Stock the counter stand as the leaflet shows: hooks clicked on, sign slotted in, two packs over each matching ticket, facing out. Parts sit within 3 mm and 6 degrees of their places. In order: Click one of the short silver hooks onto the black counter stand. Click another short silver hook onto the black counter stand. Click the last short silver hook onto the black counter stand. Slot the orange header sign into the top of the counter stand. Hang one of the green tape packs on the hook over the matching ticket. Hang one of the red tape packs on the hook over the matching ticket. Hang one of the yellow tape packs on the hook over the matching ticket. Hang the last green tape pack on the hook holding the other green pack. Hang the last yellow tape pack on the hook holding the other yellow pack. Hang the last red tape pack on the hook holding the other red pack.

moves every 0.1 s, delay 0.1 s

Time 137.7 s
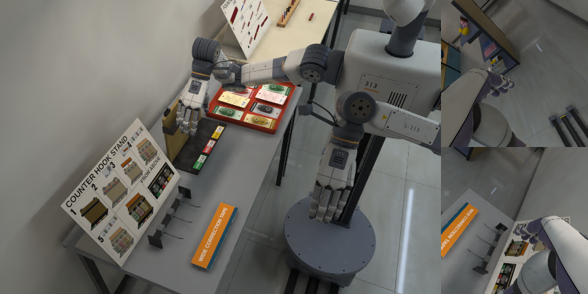C546 R479709475500600500461500408096t515488623i521606624m504606625r487607622l472604602e509720549 L555684383500600500539500592096t515512623i521394624m504394625r487393622l472396602e644657392

hold
Lm500502500
Li498500500m500519499r500511501l500502501
Li496500500m500544485r500542494l502524507
Li495500500m502556462r502564467l506554496
Lm502543456r503553447l507562468
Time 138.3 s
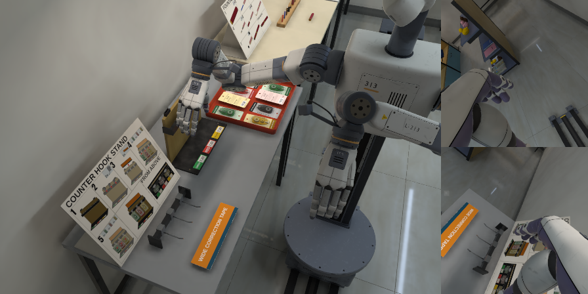C546 R479709475500600500461500408096t515488623i521606624m504606625r487607622l472604602e509720549 L555684383500600500539500592081t515512623i518394624m504437611r488435615l474421609e644657392

Li498500500m502519467r502525453l504539454
Lr501504475l502513464
Lm500501493
Lm500500496r500500498
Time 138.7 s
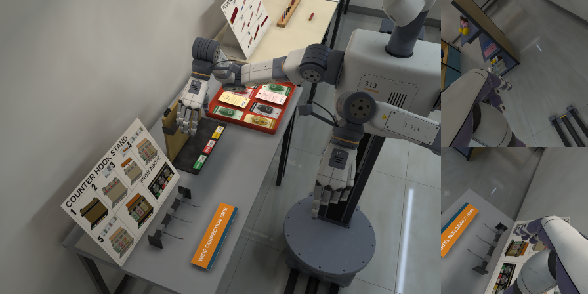C546 R479709475500600500461500408096t515488623i521606624m504606625r487607622l472604602e509720549 L555684383500600500539500592072t515512623i516395624m506456577r490460568l478461564e644657392

Lr500500498l501500498 B500500498
B500500492
Ll500500498 B499500485
Ll500500498 B498500477
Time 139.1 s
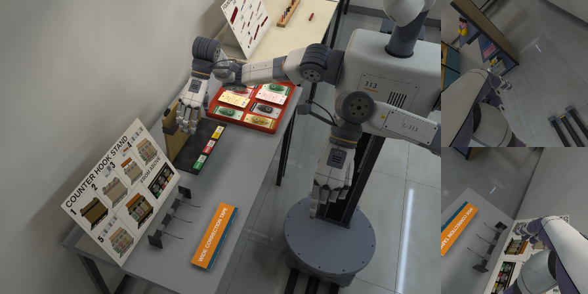C546 R478709479500600500459500409096t515488623i521606624m504606625r487607622l472604602e510720552 L552684384500600500541500591072t515512623i516395624m506456575r490460566l479461562e642657391

B498500469
B498500460
Ll500500499 B498500454
B497500448
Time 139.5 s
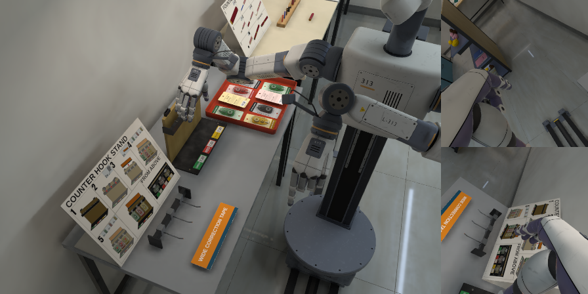C546 R476709497500600500449500414096t515488623i521606624m504606625r487607622l472604602e516720565 L540684395500600500551500586072t515512623i516395624m506456575r490460566l479461560e630657392

B496499442
B496499436
B496499431
B496499426
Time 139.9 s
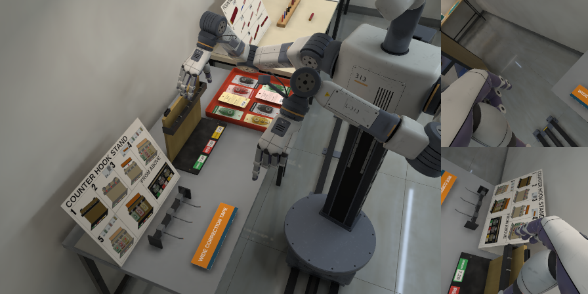C546 R477709523500600500436500423096t515488623i521606624m504606625r487607622l472604602e525720581 L524684412500600500563500577072t515512623i516395624m506456575r490460566l478461560e615657394

B495499422
B495498419
B495497417
B495497415
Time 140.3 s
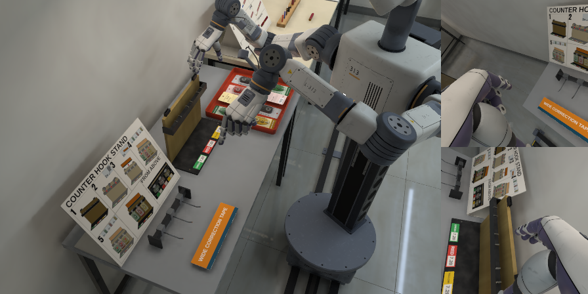C546 R487709565500600500419500442096t515488623i521606624m504606625r487607622l472604602e552720611 L504684446500600500581500558072t515512623i516395624m506456575r490460566l478461560e585657407

B495497414
B495497413
B495496415
B496496416
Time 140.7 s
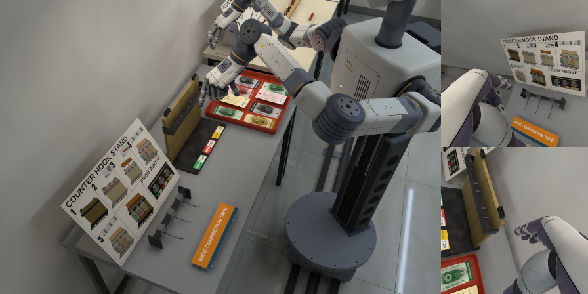C546 R507709602500600500407500464096t515488623i521606624m504606625r487607622l472604602e581720631 L493684483500600500593500536072t515512623i516395624m506456575r490460566l478461560e561657425

B496496418
B497496419
B497496423
B497496427
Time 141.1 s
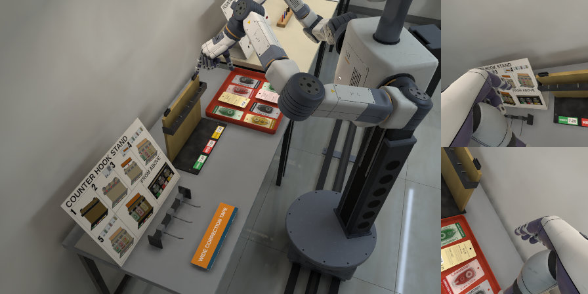C546 R532709631500600500401500487096t515488623i521606624m504606625r487607622l472604602e611720642 L491684519500600500599500513072t515512623i516395624m506456575r490460566l478461560e544657446

B498496431
B499497438
B499497444
B499497450
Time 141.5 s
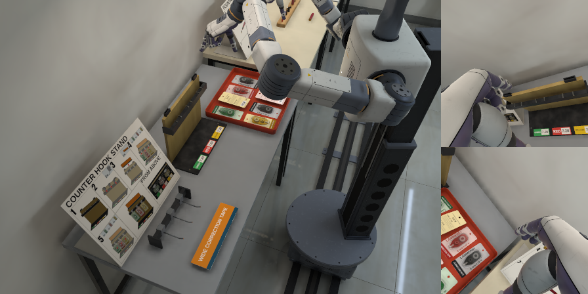C546 R557709650500600500400500506096t515488623i521606624m504606625r487607622l472604602e636720646 L495684547500600500600500494072t515512623i516395624m506456575r490460566l478461560e533657466

B499498456
B499498463
B499498471
B500499479
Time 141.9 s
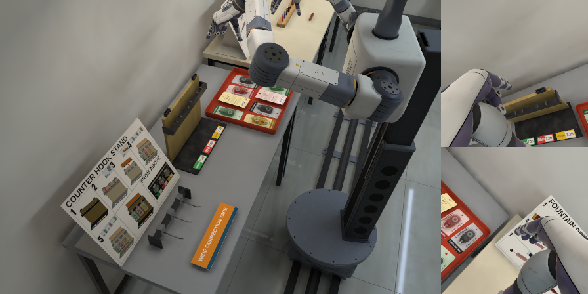C546 R573709659500600500401500517096t515488623i521606624m504606625r487607622l472604602e651720646 L500684564500600500599500483072t515512623i516395624m506456575r490460566l478461560e529657479

B500499486
hold
hold
hold
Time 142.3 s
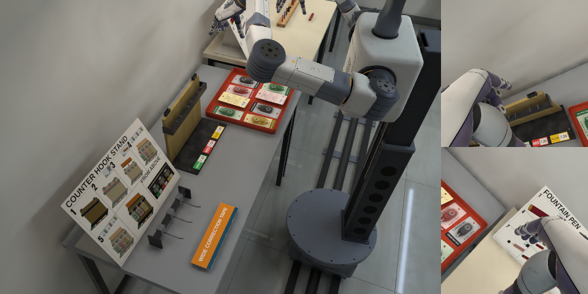C546 R576709661500600500402500519096t515488623i521606624m504606625r487607622l472604602e654720646 L501684567500600500598500481072t515512623i516395624m506456575r490460566l478461560e528657482

L499501498504502496500t500489501i500511501
L498502496509505492500
L496506491517509485500t500487501i500513501
L494511485523513480500t500488500i500513500
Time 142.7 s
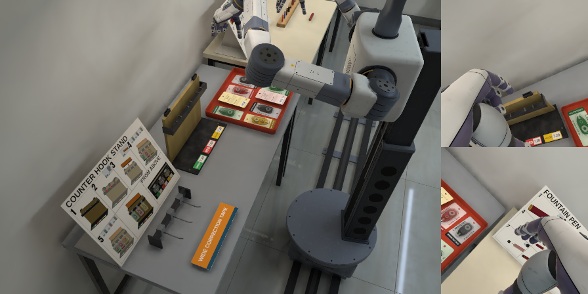C546 R576709661500600500402500519096t515488623i521606624m504606625r487607622l472604602e654720646 L501685566510599510597493475055t515501624i516406625m506456575r490460566l478461560e526662476

L490521474529515476500t500487500i500514500
L488529464531515476500t500487500i500512500
L486538453528512479500t500488500i500512500
L484544447525510483500t500489500i500512500e517565436
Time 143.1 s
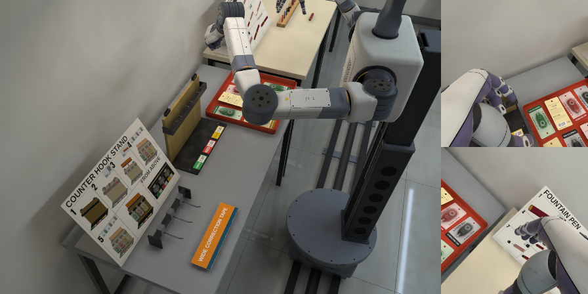C546 R576709661500600500402500519096t515488623i521606624m504606625r487607622l472604602e654720646 L498695555542581540585479452032t515486624i516422625m506456575r490460566l478461560e525687453

L484547444520507488500t500491500i500505500
L483548442515504491500t500493500i499504500
L482547442511502495500t500494499i500509499m500500499r500499499l501500499
L481547442507500498500t500498500i499503500r500499500l501500500
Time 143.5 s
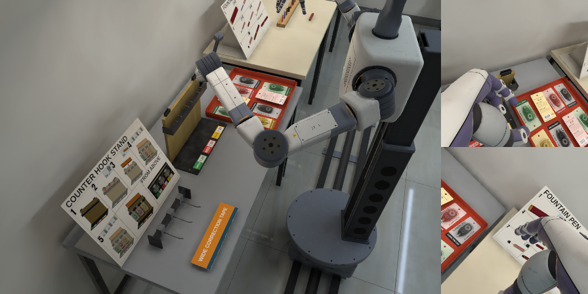C546 R576709661500600500402500519096t515488623i521606624m504606625r487607622l472604602e654720646 L492712534555565553579481442018t515476624i515430625m506456574r490460566l479461560e534705433

L480546443505499502500t501488497i502512497m500500499r500499499l500500499
L481544444502498504500t500501500i500497500m500500501r500500501l500500501
L480544444500497505500m500500501
L479544443499497507500e521509476
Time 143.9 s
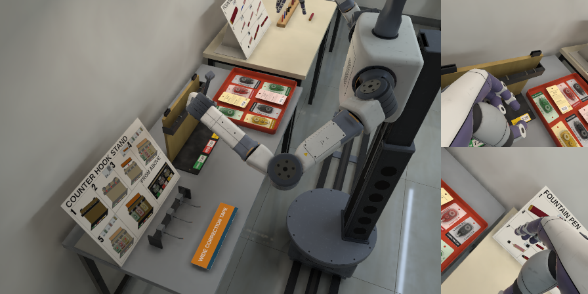C546 R576709661500600500402500519096t515488623i521606624m504606625r487607622l472604602e654720646 L485727515551564557581486443011t516471623i516436624m506456574r490460566l479461559e542712424

L478543444497496509500e519506478
L477543444495495511500e519505480
L478543445494494512500e518506483
L478542445492494514500
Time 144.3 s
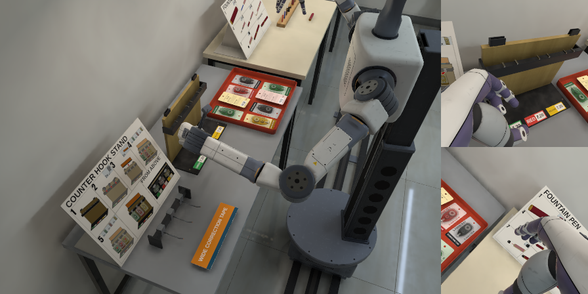C546 R576709661500600500402500519096t515488623i521606624m504606625r487607622l472604602e654720646 L475746490538574556586495449018t515476624i516431625m506456575r490460566l479461560e551715414

L477543446490493517500
L477542447488492520500
L478542450485490524500
L479540454483489527500
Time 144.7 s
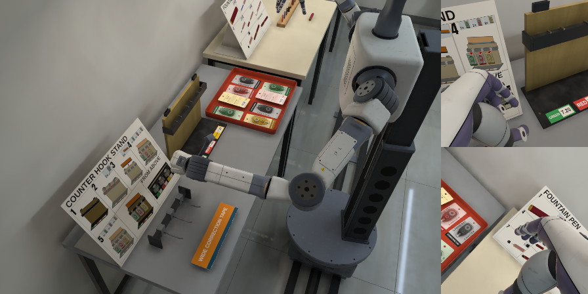C546 R576709661500600500402500519096t515488623i521606624m504606625r487607622l472604602e654720646 L466763469512588546590510458018t515476624i516431625m506456575r490460566l479461560e558718409

L483535463481489527500
L488529472482490526500
L493520485485492522500
L497513494488494517500
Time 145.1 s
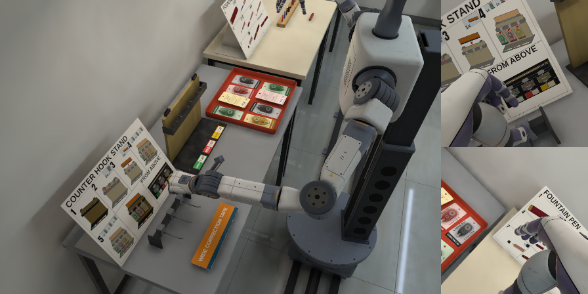C546 R576709661500600500402500519096t515488623i521606624m504606625r487607622l472604602e654720646 L459775456476594524588531464018t515476624i516431625m506456575r490460566l479461560e565721404

L499506499492496512500
L500503500495498508500
hold
hold
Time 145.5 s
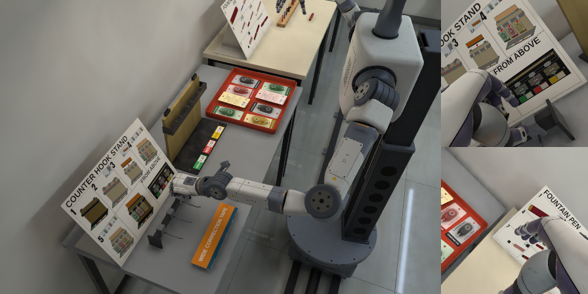C546 R576709661500600500402500519096t515488623i521606624m504606625r487607622l472604602e654720646 L459777456464592515585539465018t515476624i516431625m506456575r490460566l479461560e569725405

hold
L500501500
hold
L500503501
L500507501
L501513502499500500500
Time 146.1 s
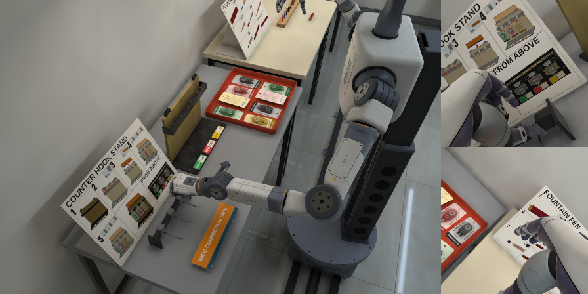C546 R576709661500600500402500519096t515488623i521606624m504606625r487607622l472604602e654720646 L458777456464592515585539465018t515476624i516431625m506456575r490460566l479461560e569725405

L501517501
L500516502
L500513501
L500508500
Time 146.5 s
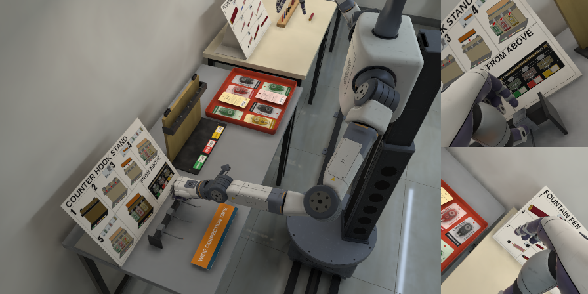C546 R576709661500600500402500519096t515488623i521606624m504606625r487607622l472604602e654720646 L459783456464592514585538464018t515476624i516431625m506456575r490460566l479461560e568727408

hold
hold
hold
Lt500490500i500509500
Lt500497500i500502500m500500499r500500499l500500499
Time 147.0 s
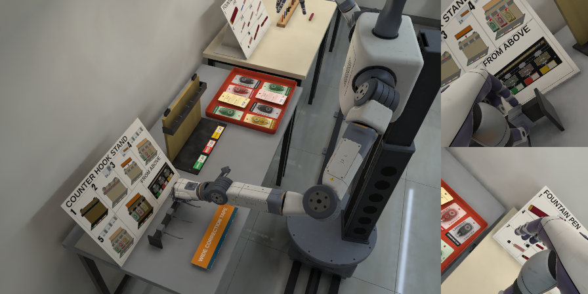C546 R576709661500600500402500519096t515488623i521606624m504606625r487607622l472604602e654720646 L459785456464592514585538464017t515476624i516431625m506456575r490460566l479461560e568728408

Lt500497500i500502500m500500499r500500499
Lt500497500i500499500m500501500r499500500
Lt500497500i499499500m500500501r500500501
Lt500497500
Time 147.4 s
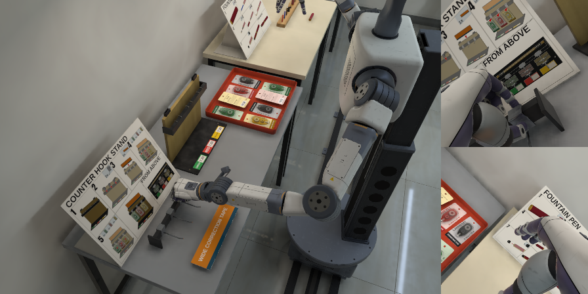C546 R576709661500600500402500519096t515488623i521606624m504606625r487607622l472604602e654720646 L459785456464592514585538464010t515470624i516434625m506457574r490460566l478461559e568728408

Lt500501500i500501500
Lt500496499i500505499m500500498r500500499
Lt500492498i501510498m500500497r500500497l501499498
Lt501489497i501511497m500500497
